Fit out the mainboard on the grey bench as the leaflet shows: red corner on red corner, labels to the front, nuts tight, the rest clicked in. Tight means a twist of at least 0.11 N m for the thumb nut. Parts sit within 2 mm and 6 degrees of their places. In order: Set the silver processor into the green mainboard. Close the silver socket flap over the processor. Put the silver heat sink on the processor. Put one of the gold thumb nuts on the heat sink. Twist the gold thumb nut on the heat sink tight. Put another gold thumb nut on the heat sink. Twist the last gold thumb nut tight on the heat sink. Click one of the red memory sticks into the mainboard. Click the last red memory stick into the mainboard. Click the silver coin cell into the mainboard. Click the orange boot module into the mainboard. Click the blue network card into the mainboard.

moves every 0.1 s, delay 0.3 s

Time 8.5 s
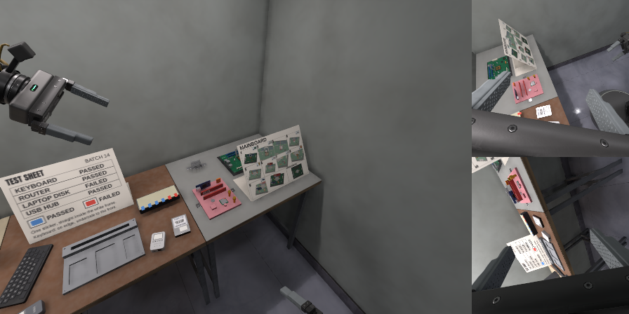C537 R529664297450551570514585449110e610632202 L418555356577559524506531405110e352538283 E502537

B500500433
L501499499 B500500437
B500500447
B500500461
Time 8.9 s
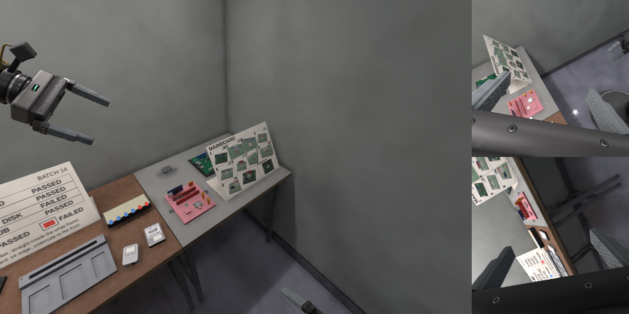C537 R529664297449551570514584448110e609632201 L419555357576560524506530405110e351538283 E502537

L498500499 B500500477
R499500500 L497500499 B502500493
B507500500
B514500501
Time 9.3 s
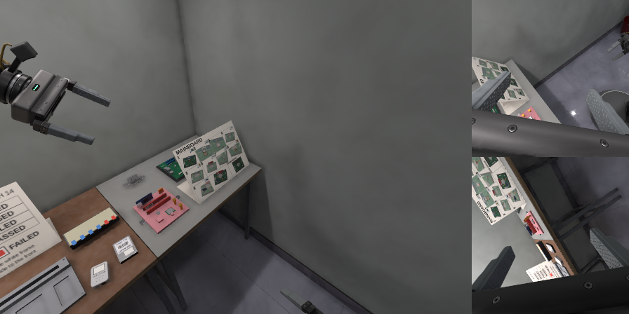C537 R529664297449551570514585448110e609632201 L419555357576560524506531405110e351538283 E502537

B521500501
L501502504 B529500500
B536500500
B543500500
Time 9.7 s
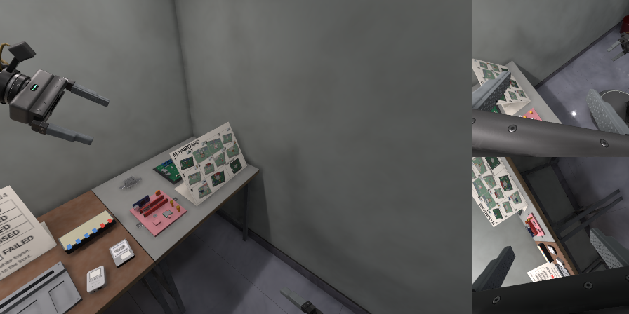C536 R529664298450551570514585449110e610632202 L419554357577560524506531405110e351538284 E502537

B549500500
B554500499
B559500499
B564500499
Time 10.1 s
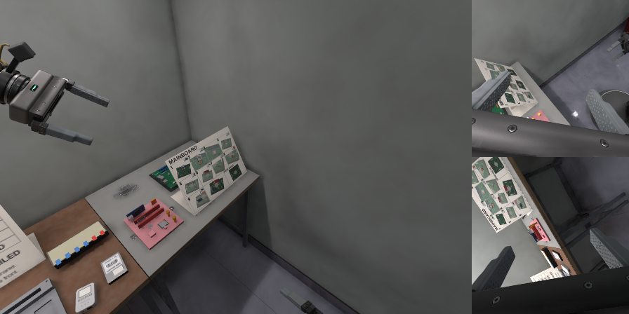C537 R529664297449551570514585449110e609632202 L418555356576560524506531405110e351538283 E502537

B567500499
B570500499
B573500499
B574500499
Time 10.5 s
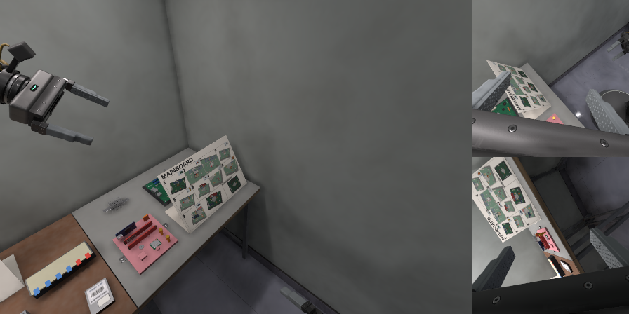C537 R529664297449551570514585449110e609632201 L418555356576560524506531405110e351538283 E502537

B573500498
B573500498
B573500499
B571500499
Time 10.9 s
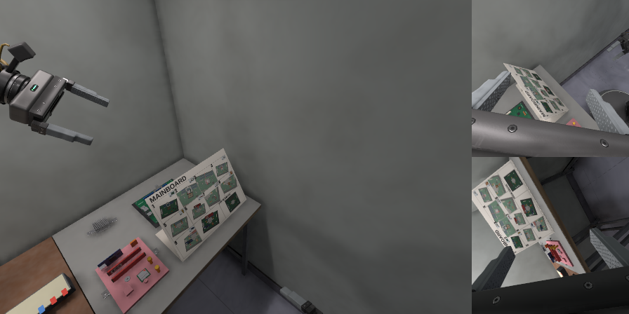C537 R529664297449551570514584448110e609632201 L418555356576560524506530405110e351538282 E502537

B567500499
B564500499
B560500499
B556500499
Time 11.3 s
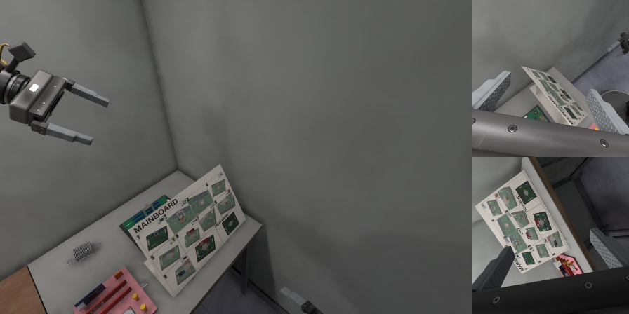C537 R529664297449551570514584448110e609632201 L418555356576560524506530405110e351538282 E502537

B550500499
B544500499
B538500499
B531500500
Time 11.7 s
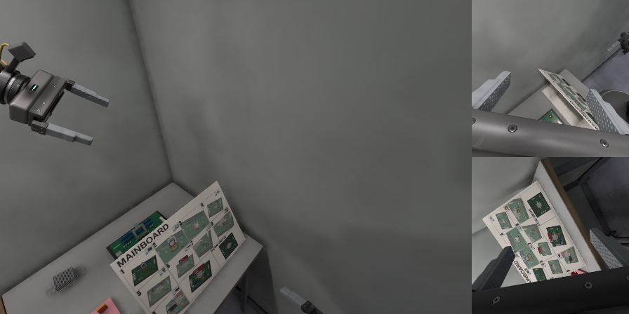C537 R529664297449551570514584448110e609632201 L418555356576560524506530405110e351538282 E502537

B523500500
R500499498500500500500 B516500500
B509500500
hold
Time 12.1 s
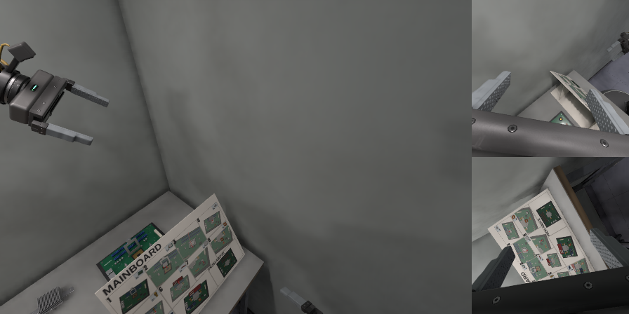C537 R529664297449551570514584448110e609632200 L418555356576560524506530405110e351538282 E502537

hold
hold
hold
hold
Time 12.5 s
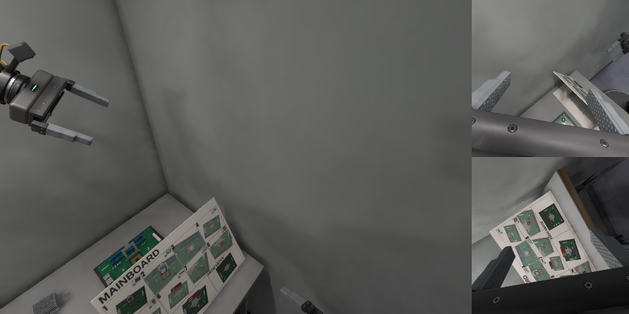C537 R529664297449551569514584448110e609632201 L418555356576560524506531405110e351538283 E502537

hold
E509502
E533507
E565513
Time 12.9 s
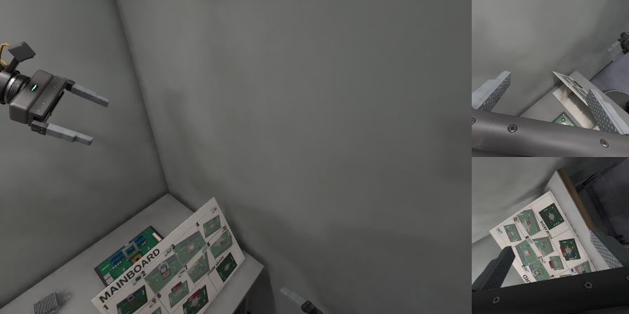C537 R529664297449551570514584448110e609632201 L418555356576560524506531405110e351538282 E502537

E594518
E606521
E596519
E566513
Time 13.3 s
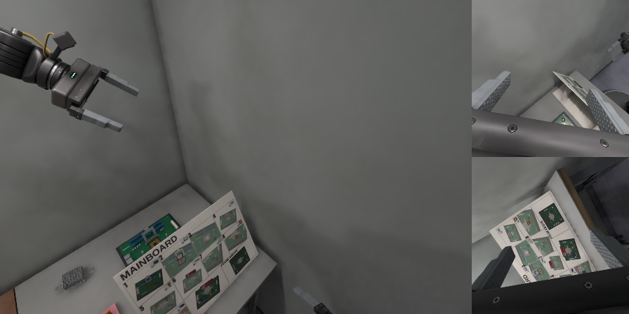C539 R543663289465551579503584446110e601631179 L447554370580560508486531406110e366537312 E514540

hold
hold
hold
hold
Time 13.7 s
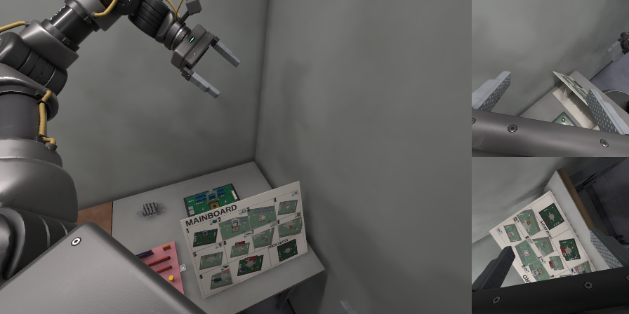C543 R561662271493551586485584448110e580630147 L497552379578560481456531416110e401536351 E534543

hold
hold
L494510496498498502460
L486522493495495504460
L477537488491492507460
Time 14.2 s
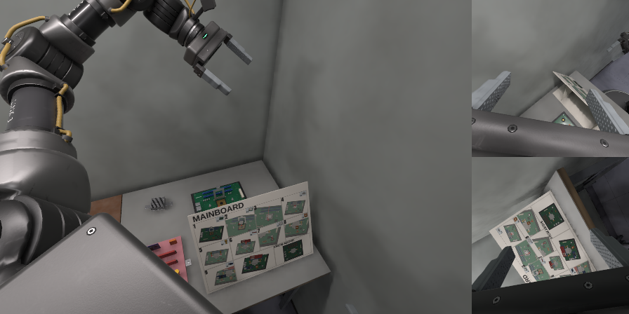C543 R561662270494551586484584449110e578630146 L499552379578560480455531416110e403536352 E534543

L470548485489490509460
L466554483488488510460
L465554483488487510464
L466555482488487511500
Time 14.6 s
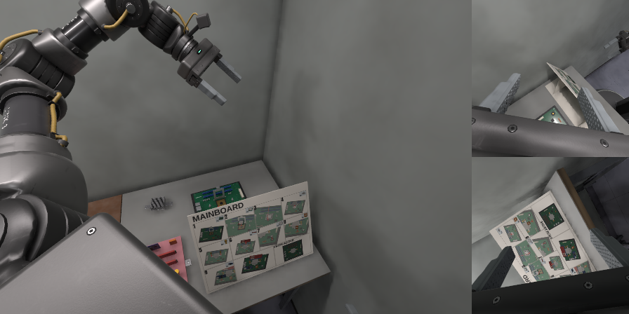C543 R561662270494551586484584449110e578630146 L491566374574565481462517409070e394542349 E534543

L467555482488487511500
L467555482488486510500
L466555483489485510500
L465555483490485510500
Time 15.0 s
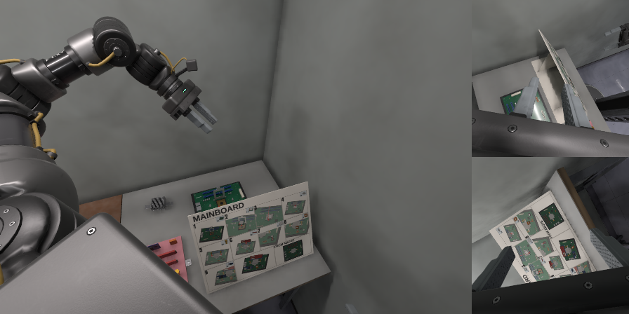C543 R561662270494551586484584449110e578630146 L476590367567572483479496402034e382550340 E534543

L465555482490485510500
L466555482490485510500
L466555482491484510500
L467554482491483511500
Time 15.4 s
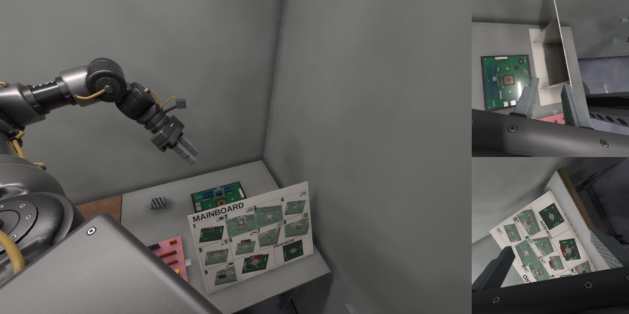C543 R561662270494551586484584449110e579630146 L462613360560579485502479402034e373553330 E534543

L468554479490482511500
L470554475490479512500
L472553471490475514500
L475551465489470515500
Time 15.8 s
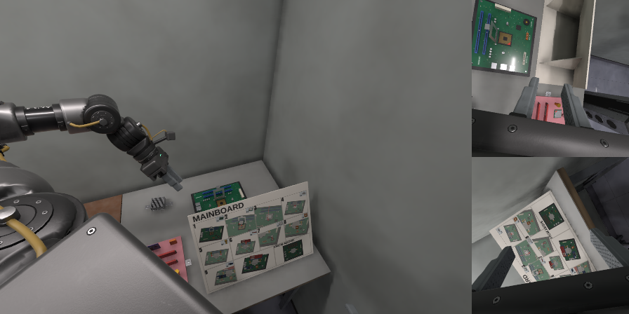C543 R561662270494551586484584449110e578630146 L448636352551585486530468410034e368554324 E534543

L480547461490467516500
L485543456490463517500
L491537453491461518500
L496531452493460518500
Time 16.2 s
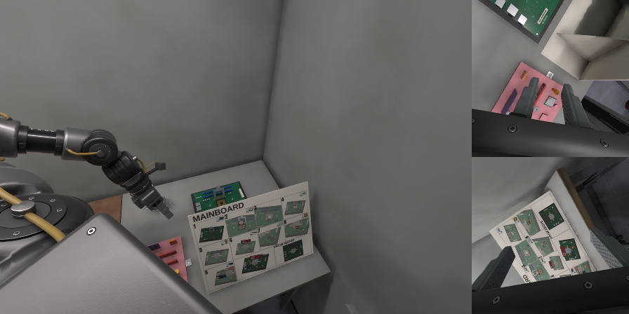C543 R561662270494551586484584449110e578630146 L438658338536593491570466437034e368555324 E534543

L500528452496460517500e528529529
L501531454498460515500e537536533
L501535460500464514500
L500541468500472511500
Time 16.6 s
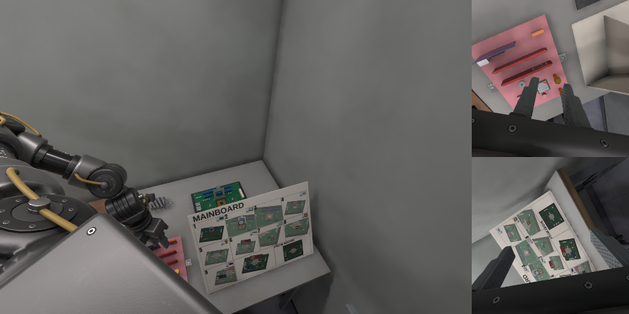C543 R561662270494551586484584449110e578630146 L435672317516599496598484490034e375565333 E534543

L500542479501482507500
L499535489501491503500
L499527495500496501500
L500515499
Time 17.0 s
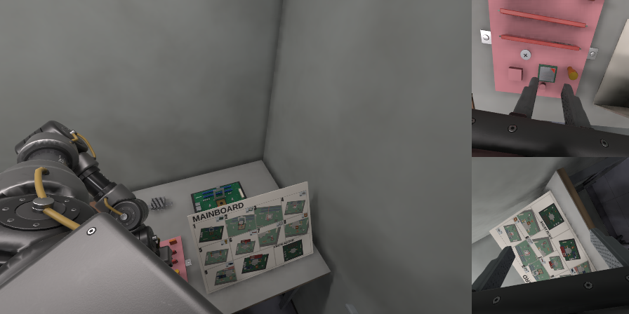C543 R561662270494551586484584449110e578630146 L435688304501600500595499530034e392583342 E534543

hold
hold
hold
hold
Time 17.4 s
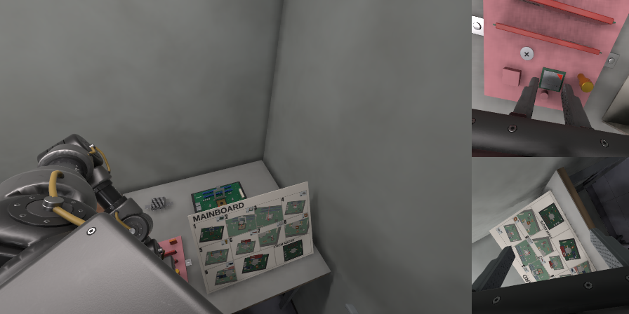C543 R561662270494551586484584449110e578630146 L435696303500600500594500534034e395589342 E534543

hold
L500506500
L501512500
L501515499
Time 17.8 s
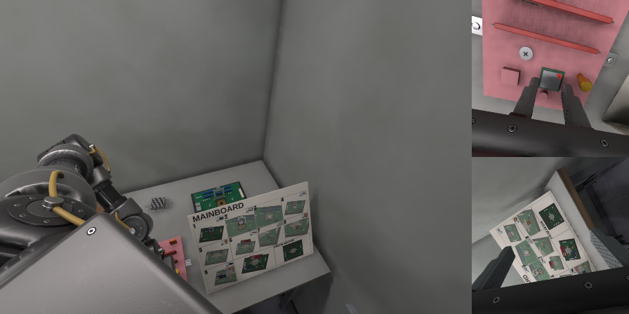C543 R561662270494551586484584449110e578630146 L435696303500600500594500534034e395589342 E534543

L500513500501501500500
L500508500
L500502500500500500500
hold
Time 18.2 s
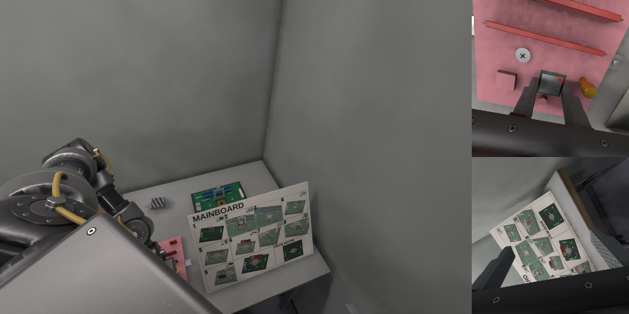C543 R561662270494551586484584449110e578630146 L435701303500600500594500533034e396592341 E534543

L500500500500500500466
L500500500
hold
hold
hold
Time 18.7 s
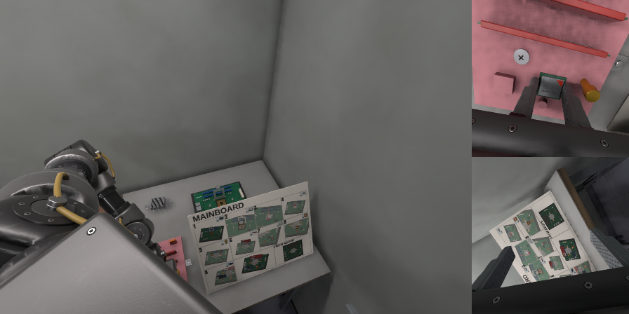C543 R561662270494551586484584449110e578630146 L435702303500600500594500533034e397593341 E534543

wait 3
L500489501
L499475502500498500500e493483504
L496460507500494500500e486470505
L493453515500487500500
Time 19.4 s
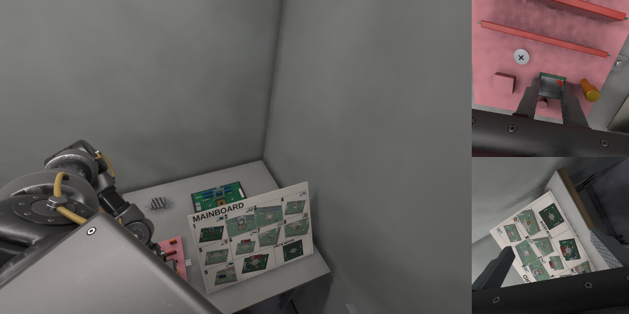C543 R561662270494551586484584449110e578630146 L435701303500600500594500533030e396592341 E534543

L486458530500476500500
L480470544500466500500
L475485552499459500500
L474495556499456500500
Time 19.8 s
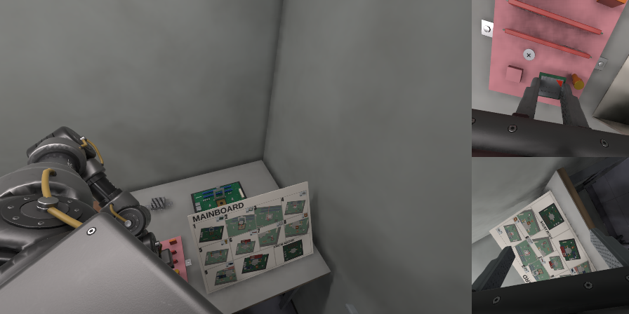C543 R561662270494551586484584449110e578630146 L433684307500600500589499545030e387576341 E534543

L474499558500455500500
L477499559500454501500
L488499557500451501500
L503499554500448500500
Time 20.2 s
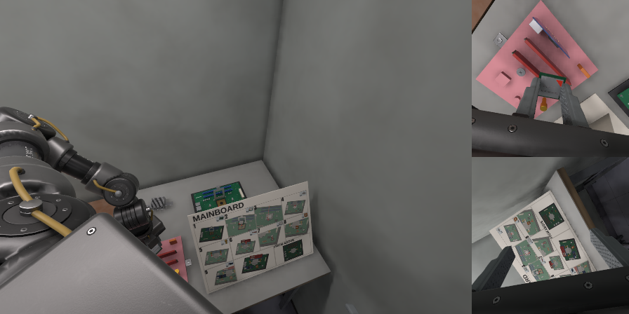C543 R561662270494551586484584449110e579630146 L424679330501600500548500588030e377565335 E534543

L526500545501450500500e527507524
L544500538500451501500e538509532
L554500532500454501500
L557500529500454500500
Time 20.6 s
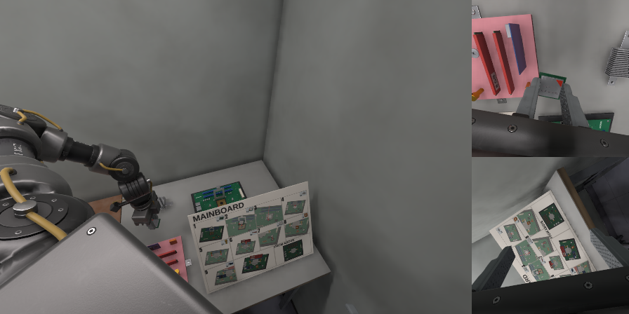C543 R561662270494551586484584449110e579630146 L421679353501600500478500597030e382565339 E534543

L558499527500454500500
L556499527500455500500
L557500528500455500500e553512521
L556502528500455500500e553512517
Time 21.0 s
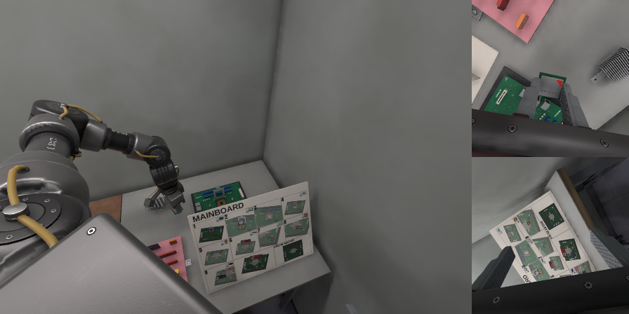C543 R561662270494551586484584449110e578630146 L443679366500600500422500562030e401571351 E534543

L552509526501458500500e554516513
L545519522501464500500e549523506
L531530515501475500500e538530498
L519536509501484500500e528535492
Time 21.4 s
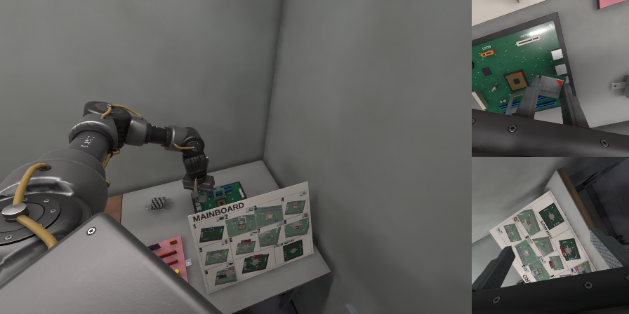C543 R561662270494551586484584449110e578630146 L467679378500600499400500502030e423577359 E534543

L507534504501492500500e517532490
L501526502e509524491
L499514501e502513494
L499505500
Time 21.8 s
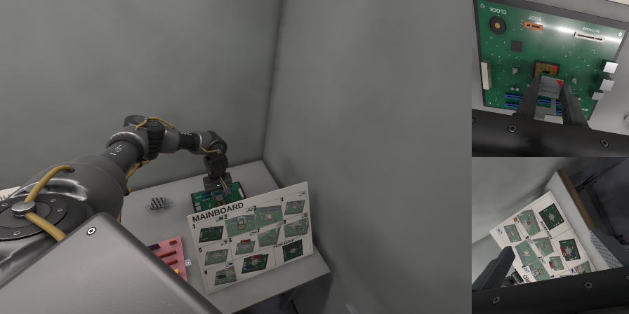C543 R561662270494551586484584449110e578630146 L479692383500600500405500469030e437590356 E534543

hold
hold
L500502500497500501500
L501504500494500502500
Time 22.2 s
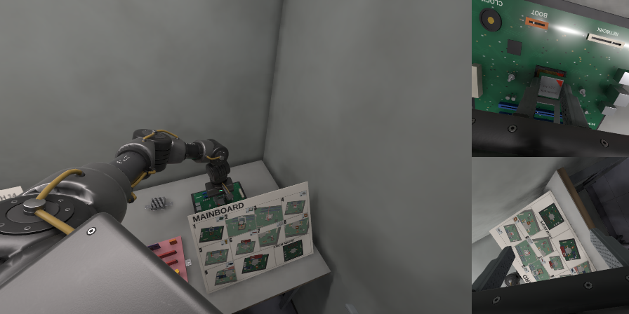C543 R561662270494551586484584449110e578630146 L479697384500600500405500468030e438593355 E534543

L502504500e515507498
L502503500e506507497
L500503499
hold
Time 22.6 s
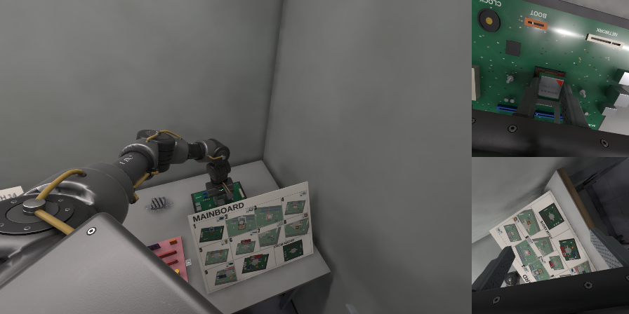C543 R561662270494551586484584449110e578630146 L479699384498600495405497468030e443595355 E534543

L499501501
L500501502
L502501503
hold
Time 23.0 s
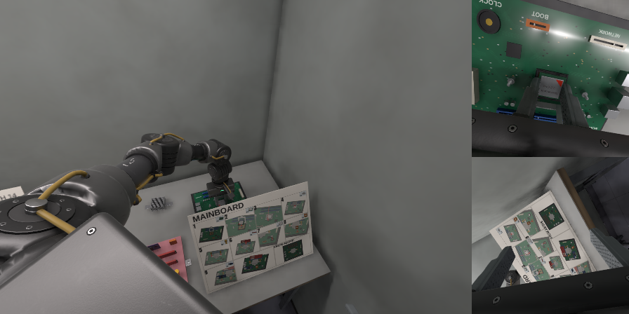C543 R561662270494551586484584449110e578630146 L479699384498600495405497468030e443596354 E534543

L501502502501500499500
L500501502503500498500
L500501501504500498500
L500501501503500499500
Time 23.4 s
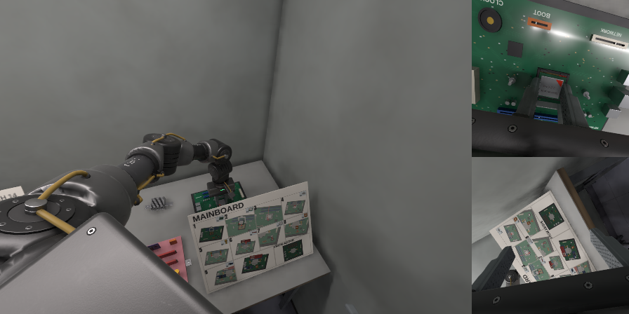C543 R561662270494551586484584449110e578630146 L480700384498600495405496468030e444596354 E534543

L499501500502500499500
hold
hold
hold
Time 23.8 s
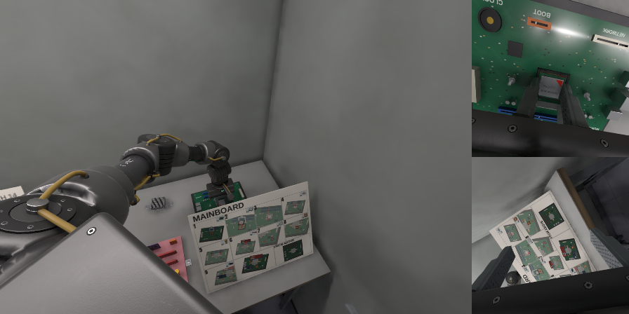C543 R561662270494551586484584449110e578630146 L480700384500600499405500468030e440596354 E534543

L499501500500500500510
L499501500500500500505
hold
hold
hold
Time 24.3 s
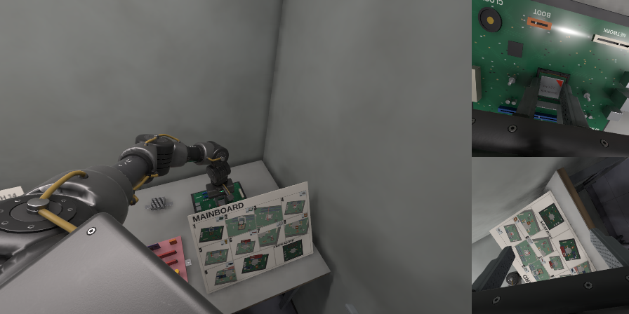C543 R561662270494551586484584449110e578630146 L480700384501600500405500468030e439596354 E534543

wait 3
L499489500500501500500
L499477500500506499465
L500473502502521496500
L499476501504537493500
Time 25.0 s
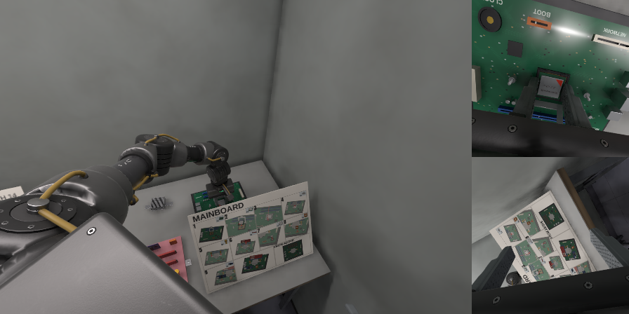C543 R561662270494551586484584449110e578630146 L479698384500600500405500468035e438595354 E534543

L498482501506544492500
L498486502507545493500e476483502
L499490502508543494500e480485501
L499492502509542494500e480487500
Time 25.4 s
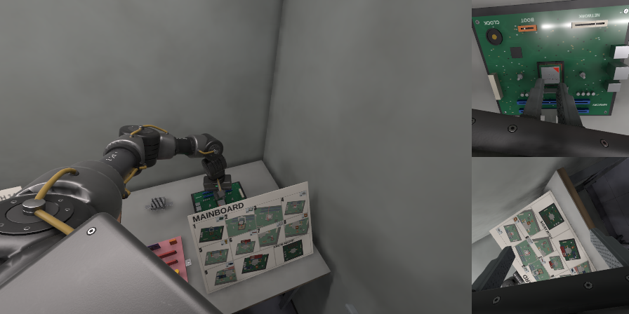C543 R561662270494551586484584449110e578630146 L479689385509600503401509513005e427588356 E534543

L499493502511542494500
L499493503512543495500
L498493503513542495500
L498494504515542495500
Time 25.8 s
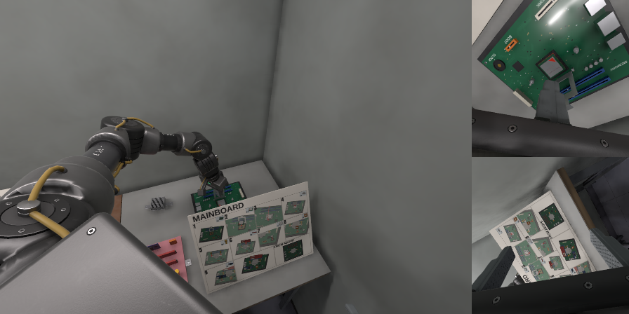C543 R561662270494551586484584449110e578630146 L478685385521598507428510569000e419582356 E534543

L499496505516541496500
L499496505517540497500e489492498
L499496505519540497500
L499496506520539497500
